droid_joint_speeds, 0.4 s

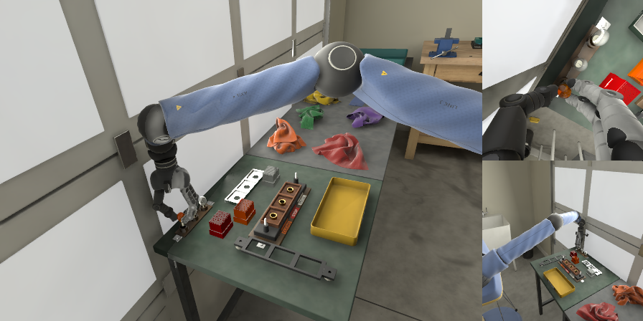R joints 114 -6 -131 52 -70 44 -70, 975 75 867, 0 -1 -100, -81 -59 1, 12, tips 0 -18 175, 15 17 177, -15 16 177. Torso joints 474. Base. Camera 373 521 1465, 52 -68 -51, -82 -57 -9

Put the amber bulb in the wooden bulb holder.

[0.00, 0.00, 0.00, 0.00, 0.00, 0.00, 0.00, 1.00, 0.000, 0.000, 0.000, 0.000, -0.004, -0.004, 0.000, 0.000, 0.000, 0.000, 0.000, 0.000, 0.000]
